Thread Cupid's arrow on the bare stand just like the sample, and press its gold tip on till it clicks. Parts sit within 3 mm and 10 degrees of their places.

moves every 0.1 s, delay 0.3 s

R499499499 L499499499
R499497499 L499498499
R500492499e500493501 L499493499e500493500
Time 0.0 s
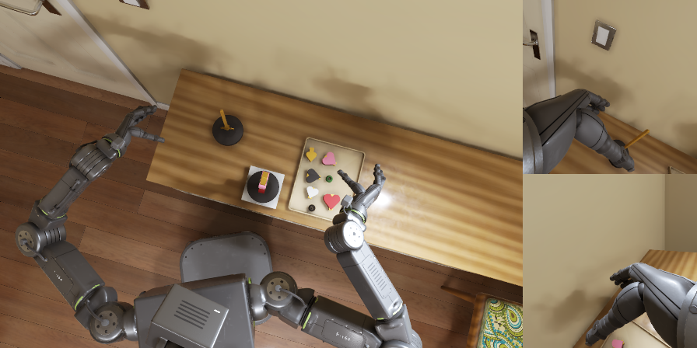C582 R568741285482553583598510515081t513490603i518589604m503590605r489590602l476588586e585726178 L435749317583553516531480407081t513510603i518411604m503411605r489410602l476412586e358758240

R500485498e500485500 L500485499e500486500
R500477498e500477500 L500477498e500478500
R499470498e500473501 L500470498e501473501
R499467499e500473502 L499468498e501471501
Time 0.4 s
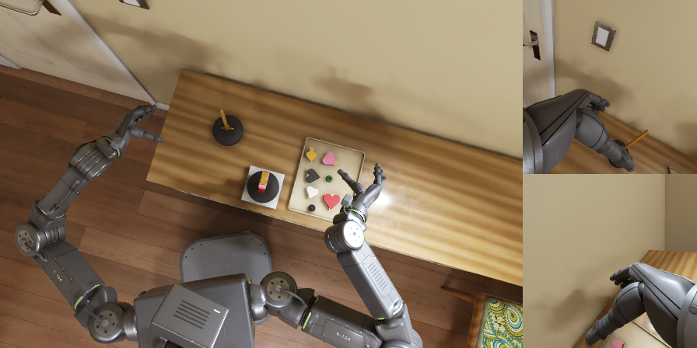C582 R568740285482553583598510515081t513490603i518589604m503590605r489590602l476588586e585726178 L435748317583553516531479407081t513510603i518411604m503411605r489410602l476412586e358757241

R499471499e501475502 L499471499e501474501
R499472499e501475501 L499472499e501474501
R499473499e500474501 L500473499e500474500
R500474498e500475500 L500474499e500475500
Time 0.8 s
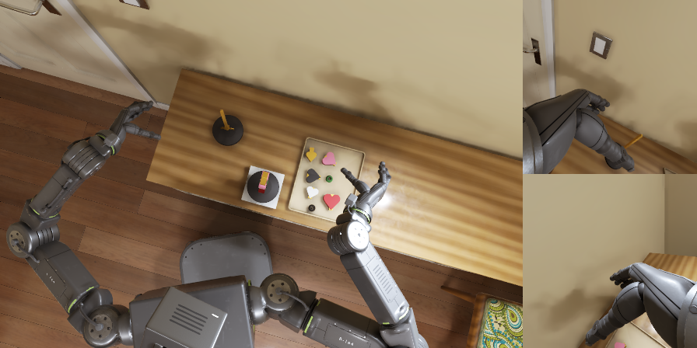C582 R569730285482553583598510515081t513490603i518589604m503590605r489590602l476588586e585717178 L435738316583553516531479407081t513510603i518411604m503411605r489410602l476412586e358749241

R500475498e500475500 L499475498e500476500
R499475498e501475501 L499474499e500475500
R499474499e501473501 L499474499e500474500
R499473499e500472501 L499473499e500473500
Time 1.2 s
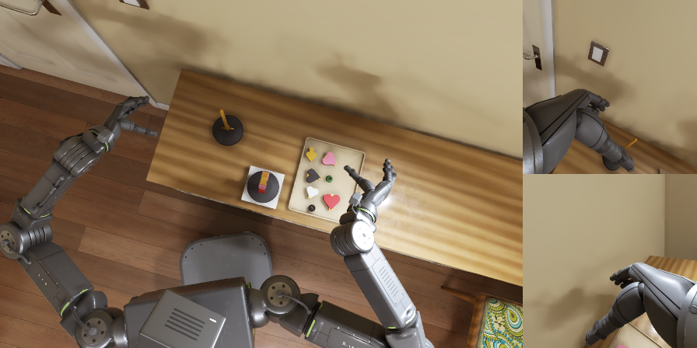C582 R569721285482553583598510515081t513490603i518589604m503590605r489590602l476588586e585708179 L435729317583553516531479407081t513510603i518411604m503411605r489410602l476412586e358740241

R500473499e500473501 L500474498e500474500
R500476498e500475500 L500476498e499476499
R499482498e501478500 L499482498e499480499
hold
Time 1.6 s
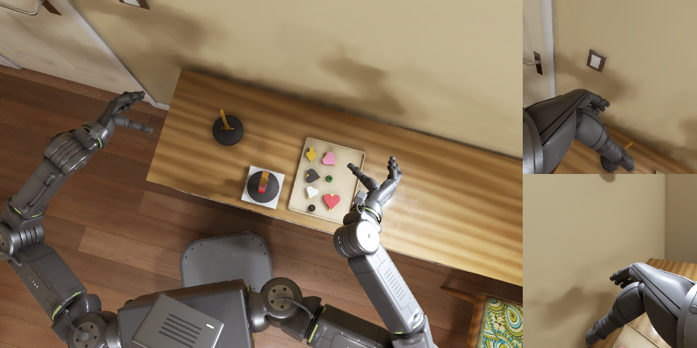C582 R568712285482553583598510515081t513490603i518589604m503590605r489590602l476588586e585699178 L435720317583553516531479407081t513510603i518411604m503411605r489410602l476412586e358731241

R499496499 L499497499
hold
hold
hold
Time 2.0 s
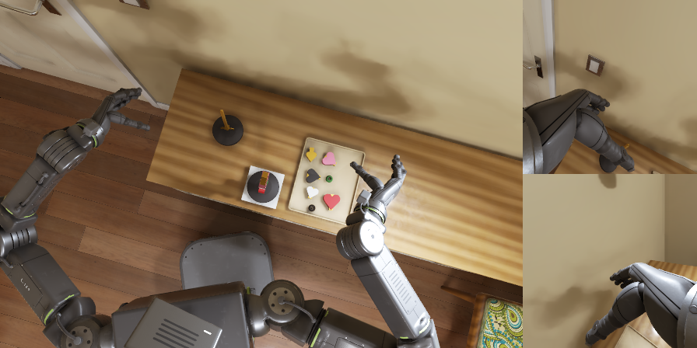C582 R568707285482553583598510515081t513490603i518589604m503590605r489590602l476588586e585692178 L435715316583553516531480407081t513510603i518411604m503411605r489410602l476412586e358724240

hold
B500501500
B501508502
B503520506
B506534510
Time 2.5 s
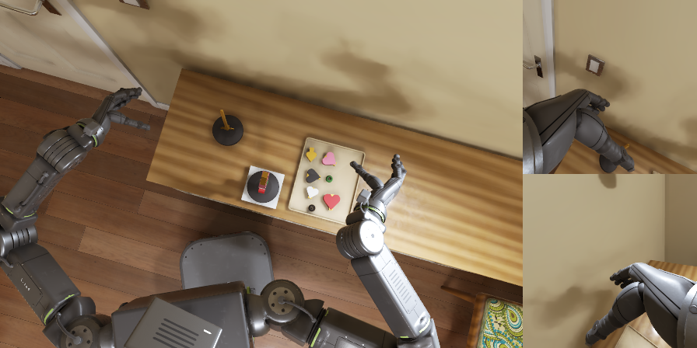C582 R568707285482553583598510515081t513490603i518589604m503590605r489590602l476588586e585692178 L435715317583553516531479407081t513510603i518411604m503411605r489410602l476412586e358724241

B508546513
B508554515
B509559517
B509561517
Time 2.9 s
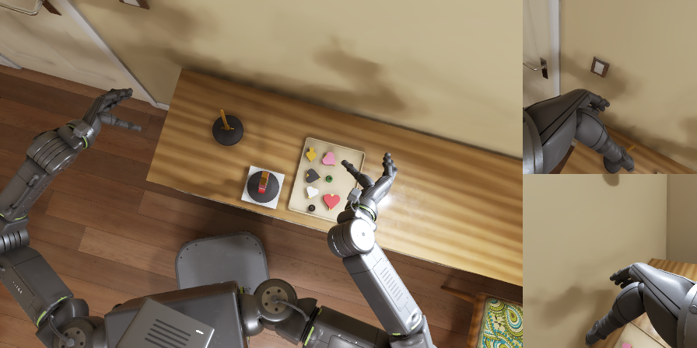C582 R561707287480553582598511517081t513490603i518589604m503590605r489590602l476588586e578691181 L427714316583554517533480408081t513510603i518411604m503411605r489410602l476412586e349724238

B509559517
B508553515
B507545513
B505534510
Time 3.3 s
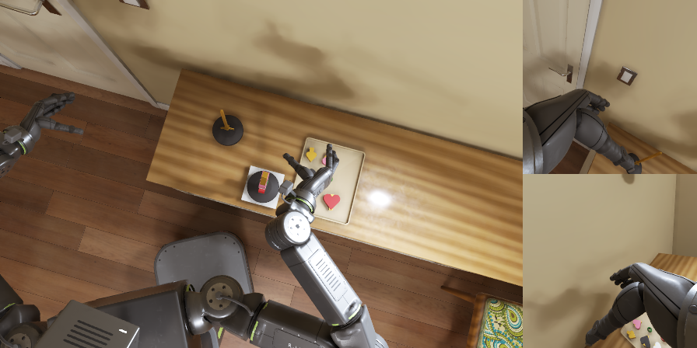C582 R527706290477553581597510521081t513490603i518589604m503590605r489590602l476588586e552691185 L392715313582553521537479409081t513510603i518411604m503411605r489410602l476412586e321724232

B503521506
hold
hold
hold
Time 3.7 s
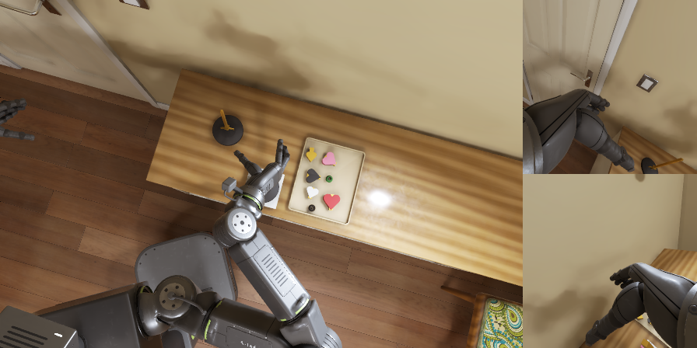C582 R502706292474553580596510525081t513490603i518589604m503590605r489590602l476588586e532692187 L366715309581553525540479411081t513510603i518411604m503411605r489410602l476412586e299724226

hold
hold
hold
hold
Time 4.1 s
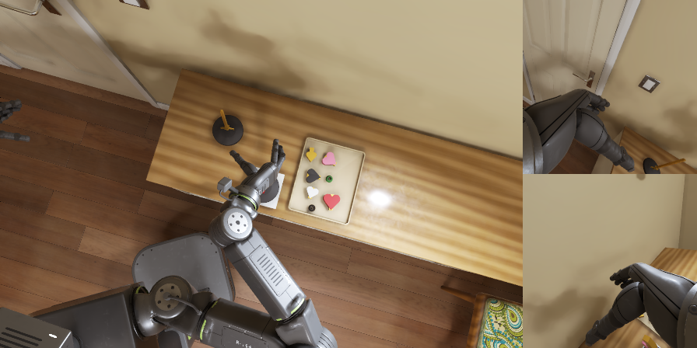C582 R502707292473553580596510525081t513490603i518589604m503590605r489590602l476588586e530692187 L366714309581553525541480411081t513510603i518411604m503411605r489410602l476412586e297724225

hold
hold
hold
hold
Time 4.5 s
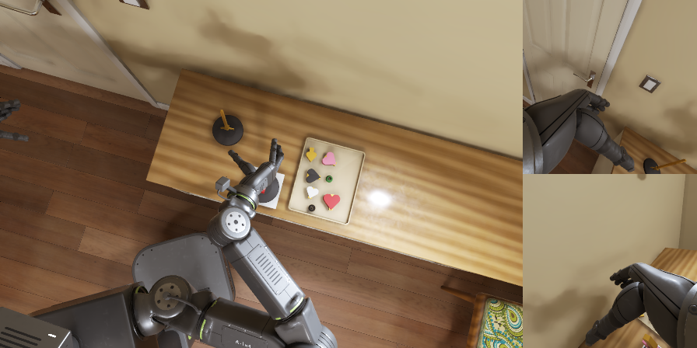C582 R501706292473553580596510526081t513490603i518589604m503590605r489590602l476588586e530692188 L364715309581553525541479411081t513510603i518411604m503411605r489410602l476412586e297724225

hold
hold
Rr500498500
Ri501500500m501500500r500479500l501492504
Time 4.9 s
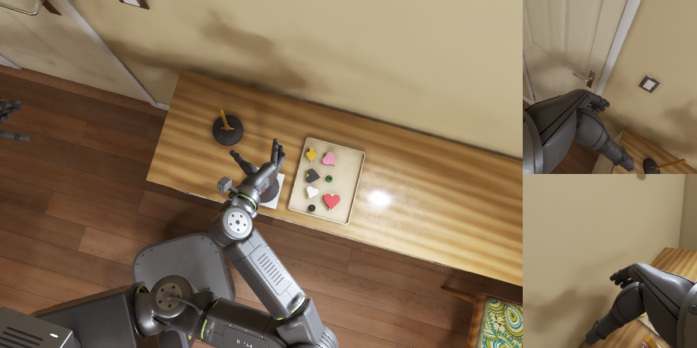C582 R501707292473553580596510526081t513490603i518589604m503590605r489590602l476588586e530692188 L365715309581553525541479411081t513510603i518411604m503411605r489410602l476412586e297724225

Ri502500500r501454487l503466504
Rm502500500r502451465l506448486
Rr502469455l505458463
Rr501491471l502481464
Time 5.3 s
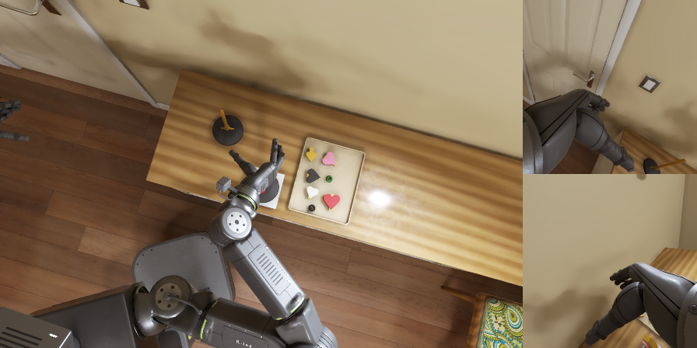C582 R501706292473553580596510526081t513490603i518589604m504590605r489583603l477586587e530692188 L365715309581553525541479411081t513510603i518411604m503411605r489410602l476412586e297724225

Rr500499488l500498479
Rr500500496
R501500499500500501500r500500498l500501497
R505504499499501505500r500500499
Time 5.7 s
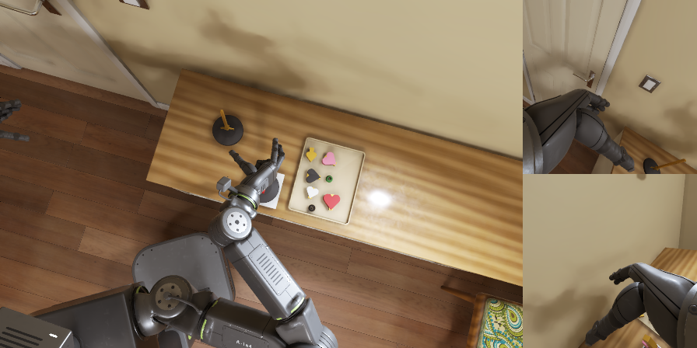C582 R501706292473553580596510526081t513490603i520589604m505590605r491534560l482532558e530692188 L365715309581553525541479411081t513510603i518411604m503411605r489410602l476412586e297724225

R512510501498502510500l501500499
R522518504497505515500
R532524508497507518500
R539529510497509520500
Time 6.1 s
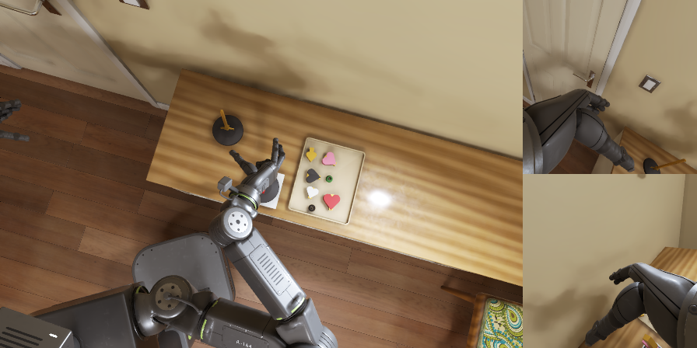C582 R502707292472553580596512525081t513489603i520589604m505590605r491534556l482533551e530692187 L365715309581553525541479411081t513510603i518411604m503411605r489410602l476412586e297724225

R542531510498511521500
R542532508499512521500
R541531506500513520500t500503501i500494501m500497500
R539530505500513520500t500509501i500492501m500491500
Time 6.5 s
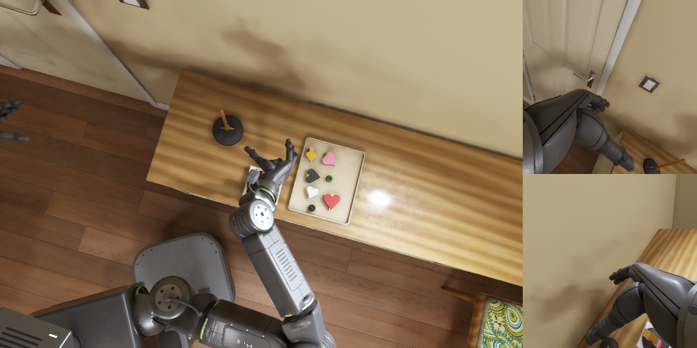C582 R511714295467550580593532518081t513489603i520589604m505590605r491534556l482533550e530694186 L365715309581553525541479411081t513510603i518411604m503411605r489410602l476412586e297724225

R537529504501513519500t500511501m500489500
R534528503502514519500t500506500i500495500m500495500
R532528502502514519500t499500500i500499500
R530527500503514519500t500513501i500492501m500493500r500500498l500500499
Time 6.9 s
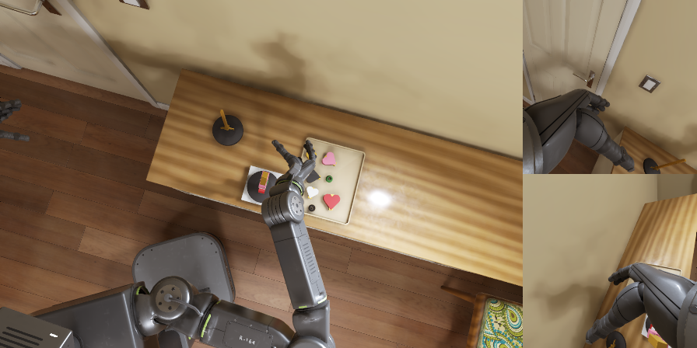C582 R525725299467542585584554505079t513493604i520583605m505586605r491534556l482533550e531697186 L365715309581553525541479411081t513510603i518411604m503411605r489410602l476412586e297724225

R529526499503514519500t500502500i500499500m500498500r500500499l499500500e503512502
R528524499504514519500t501510500i500495500m500495500r500500499l500500499e503513502
R526524498504514519500t500495499i500502499m500502500r500500501l500500501e503513504
R524523498504515519500e503513505
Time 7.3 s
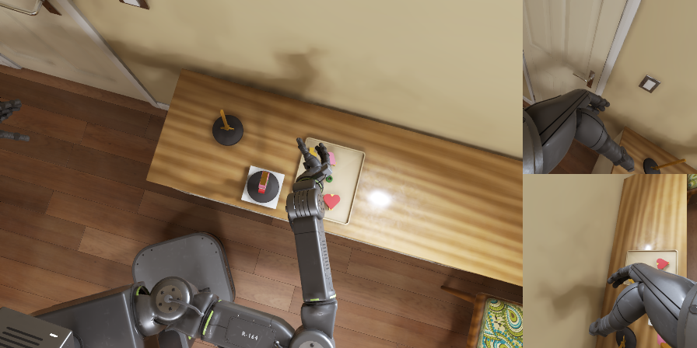C582 R536734300472534589571570495068t512499605i520579605m505580605r491534556l482533550e532700187 L365715309581553525541479411081t513510603i518411604m503411605r489410602l476412586e297724225

R523523497504515518500e502511502
R522522497505515518500
R521521496505515518500
R519521496506515518500
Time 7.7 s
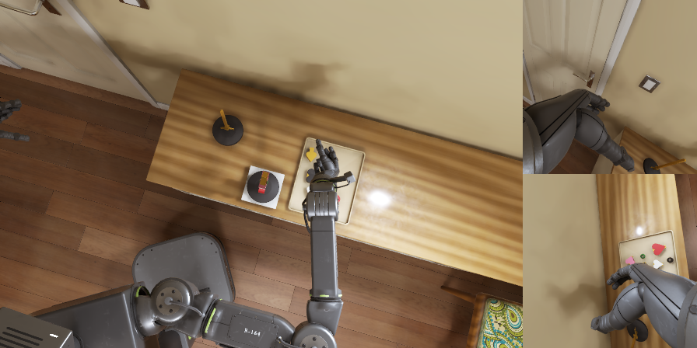C582 R547744301481523595548587488061t513503605i520577605m505577605r491534555l482533550e533705188 L365715309581553525541479411081t513510603i518411604m503411605r489410602l476412586e297724225

R518521496506515518500
R517520496506515517500
R516519495506515517500
R515519495506515517500
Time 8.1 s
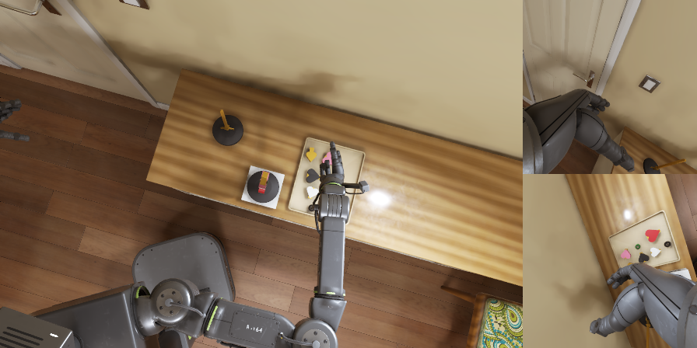C582 R555751300495515599526596487064t512501604i520578605m505578605r491534556l482533550e533709189 L365715309581553525541479411081t513510603i518411604m503411605r489410602l476412586e297724225

R515519494507515517500
R514519494507515517500
R513518494507516517500
R512517495507516517500
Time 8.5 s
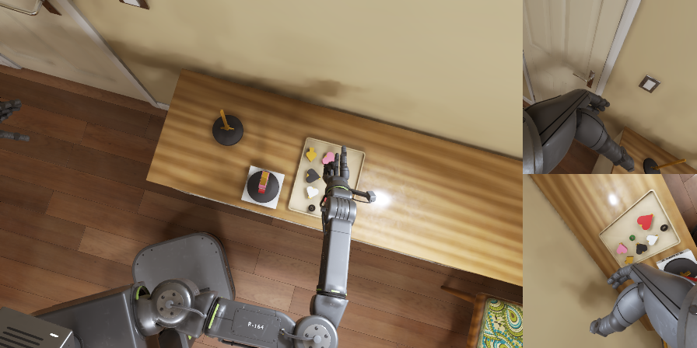C582 R562758299510508599503600492064t512501604i520578605m505578605r491534556l482533550e534712189 L365715309581553525541479411081t513510603i518411604m503411605r489410602l476412586e297724225

R511517495507516516500e500510502
R510517494507516516500e500509501
R510517494507516516500
R510517493507516516500
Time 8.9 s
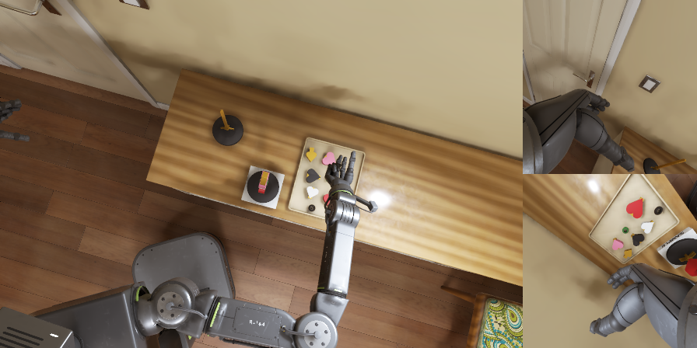C582 R567765298527504596482598501064t512501604i520578605m505578605r491534556l482533550e534715190 L365715309581553525541479411081t513510603i518411604m503411605r489410602l476412586e297724225

R509516494507516516500
R508515493507517515500
R507515494507517515500
R507515494508517515500
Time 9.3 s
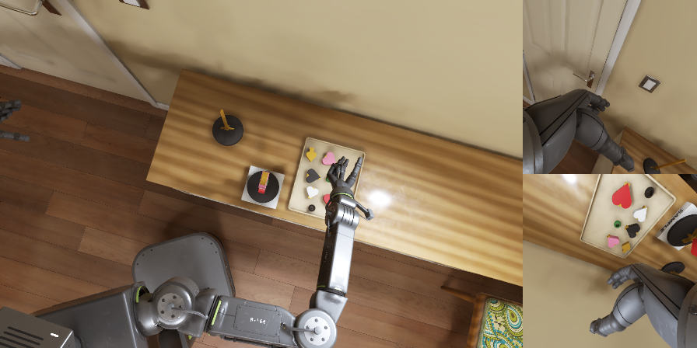C582 R571771296545503589464592515064t512501604i520578605m505578605r491534556l482533550e534718191 L365715309581553525541479411081t513510603i518411604m503411605r489410602l476412586e297724225

R507514494507516514500
R505509495505511509500
R502504496
hold
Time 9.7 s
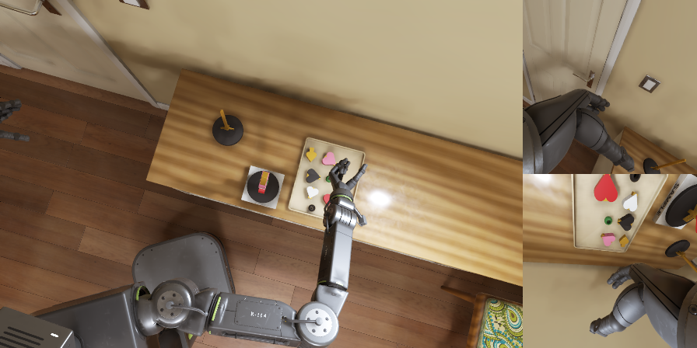C582 R574776294559505581454584529064t512501604i520578605m505578605r491534556l482533550e535715194 L365715309581553525541480411081t513510603i518411604m503411605r489410602l476412586e297724225

hold
hold
hold
hold
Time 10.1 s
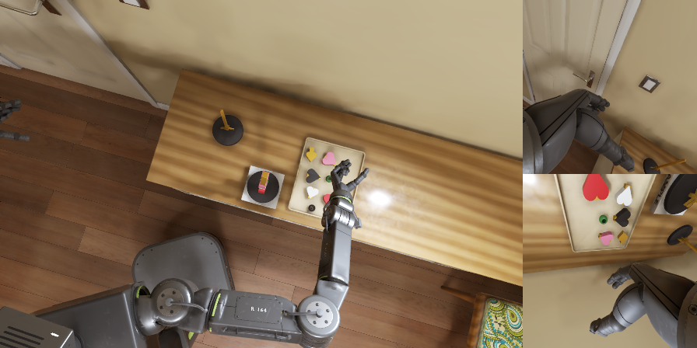C582 R577779293568508573450577539064t512501604i520578605m505578605r491534556l482533550e535713197 L365715309581553525541479411081t513510603i518411604m503411605r489410602l476412586e297724225

R499498498
R498497498
hold
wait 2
R500500499501501501500
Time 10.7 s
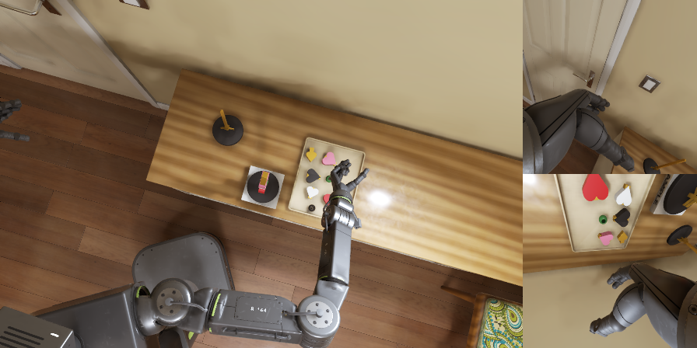C582 R576779293568508573450577539064t512501604i520578605m505578605r491534556l482533550e535712197 L365715309581553525541479411081t513510603i518411604m503411605r489410602l476412586e297724225

R502504497503506505500
R504509495505511510500
R504512494507515513500
R504514493507517514500
R504514494508518514500
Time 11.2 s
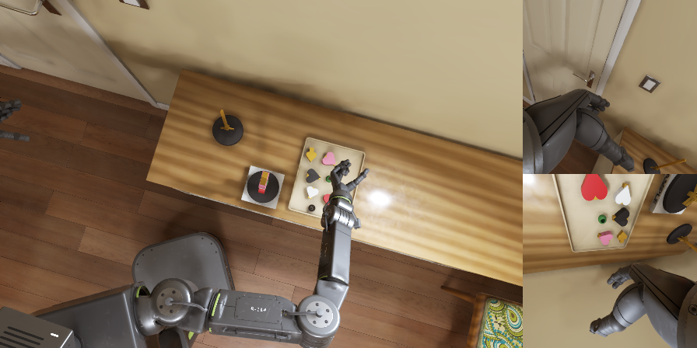C582 R576779293569508572449576541064t512501604i520578605m505578605r491534556l482533550e535712198 L365715309581553525541479411081t513510603i518411604m503411605r489410602l476412586e297724225

R504514493508518514500
R503513493508518514500
R503513493507519514500
R502513493507519513500
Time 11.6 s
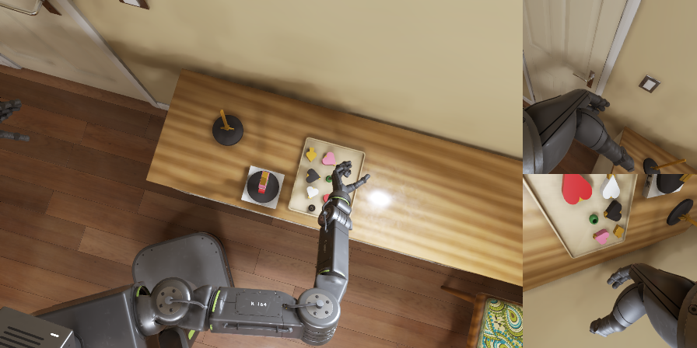C582 R579784291580515558447563556064t512501604i520578605m505578605r491534556l482533550e535712201 L365715309581553525541479411081t513510603i518411604m503411605r489410602l476412586e297724225

R501513494507519513500
R501513493507519513500
R501513493507519513500
R500512493507519512500
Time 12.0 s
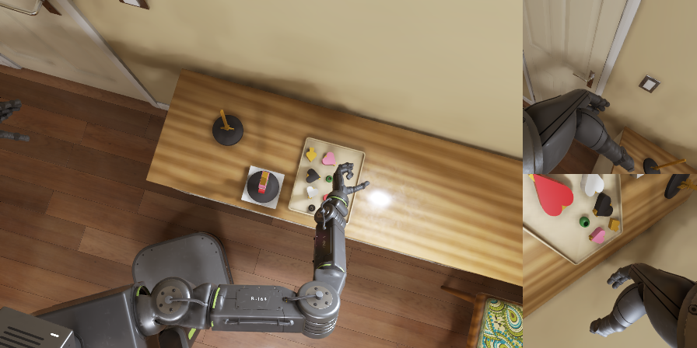C582 R580790288588524541452549573064t512501604i520578605m505578605r491534556l482533550e536712205 L365715309581553525541480411081t513510603i518411604m503411605r489410602l476412586e297724225

R499512493507519512500
R498512493507519512500
R498512493507520512500
R498512494507520512500
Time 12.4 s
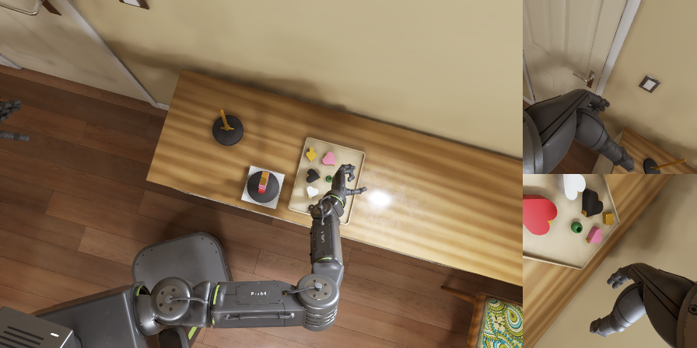C582 R581795286590536523464536586064t512501604i520578605m505578605r491534556l482533550e536713208 L365715309581553525541479411081t513510603i518411604m503411605r489410602l476412586e297724225

R497512494507520512500
R497512493507520511500
R496512493506520511500e499501515
R495512493506520511500e499501517
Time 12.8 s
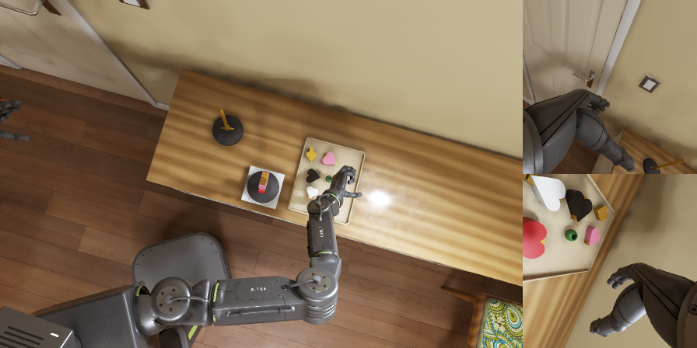C582 R580800283588548506481524595064t512501604i520578605m505578605r491534556l482533550e536715212 L365715309581553525541479411081t513510603i518411604m503411605r489410602l476412586e297724225

R494512494506520511500e499500519
R493513494506521511500
R492513494506521510500
R491512494506521509500
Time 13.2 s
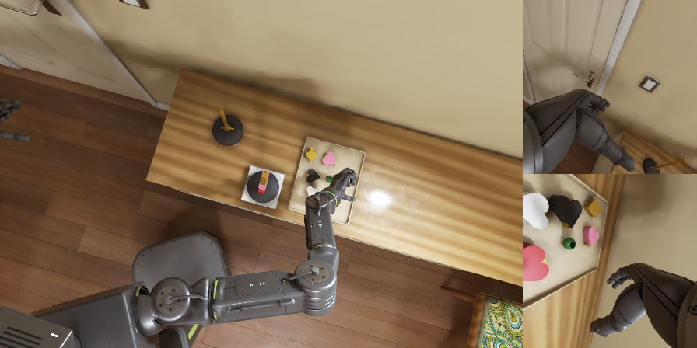C582 R579805280580559490502515599064t512501604i520578605m505578605r491534556l482533550e535715216 L365714309581553525541479411081t513510603i518411604m503411605r489410602l476412586e297724225

R490512495506521509500
R489512495506521509500
R487513496506522509500
R486512497506522507500
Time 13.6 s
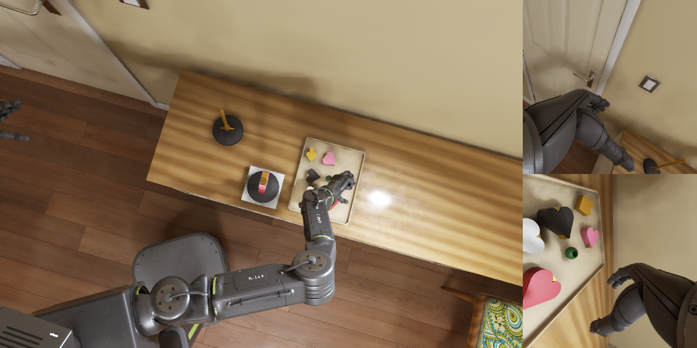C582 R576810278567570476525510596064t512501604i520578605m505578605r491534556l482533550e535716221 L365715309581553525541479411081t513510603i518411604m503411605r489410602l476412586e297724225

R486512497507522506500
R486512498507522505500
R487511498507522505500
R488510499506522503500
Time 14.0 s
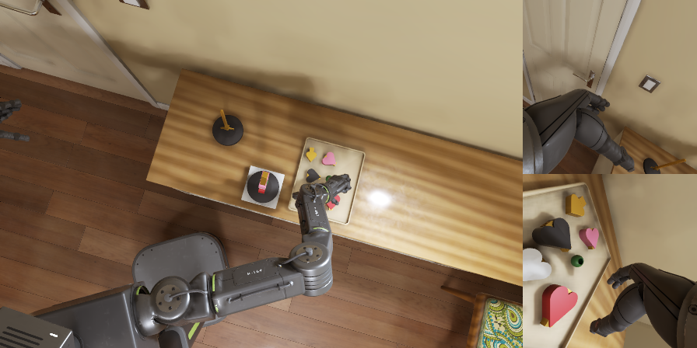C582 R572815277552578466548507587064t512501604i520578605m505578605r491534556l482533550e533718226 L365715309581553525541479411081t513510603i518411604m503411605r489410602l476412586e297724225

R490509499506522502500
R494507499506519501500
R497505499505515500500
R500502499503509500500
